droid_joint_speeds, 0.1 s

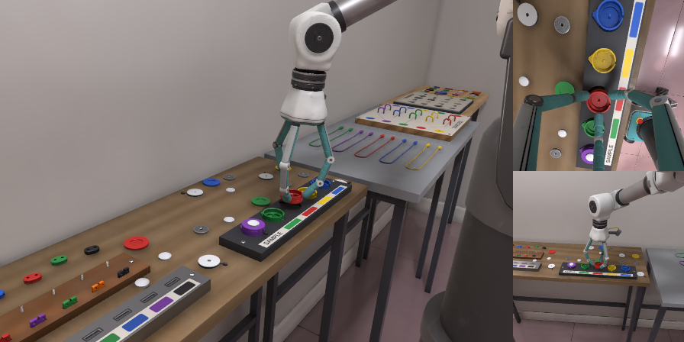R joints 65 72 -101 104 -110 57 62, 380 -344 44, 4 1 -100, -92 38 -3, 34, tips 0 -23 199, 21 12 199, -20 12 199. Torso joints 508. Base. Camera 21 337 374, 51 -78 -35, -82 -56 6

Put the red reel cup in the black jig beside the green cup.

[-0.05, -0.05, -0.01, -0.08, -0.01, -0.06, -0.01, 0.89, 0.000, 0.000, 0.000, 0.000, 0.000, 0.000, 0.000, 0.000, 0.000, 0.000, 0.000, 0.000, 0.00]
